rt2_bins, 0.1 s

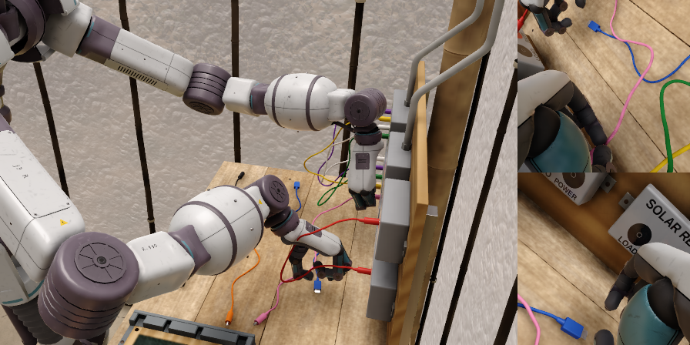R 699 -157 45, 6 -10 -99, 99 -11 7, 15, tips 24 34 133, 26 83 135, 9 55 93. L 840 82 112, 36 35 -87, 22 87 44, 0, tips 27 -46 132, 28 -68 134, 9 -55 84. Base. Camera 572 -1038 872, -1 85 -52, 100 2 0

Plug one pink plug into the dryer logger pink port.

0 128 128 134 128 128 130 223 128 128 128 128 128 128 128 128 128 127 127 131 128 128 128 219 128 130 128 128 126 128 128 129 130 128 128 128
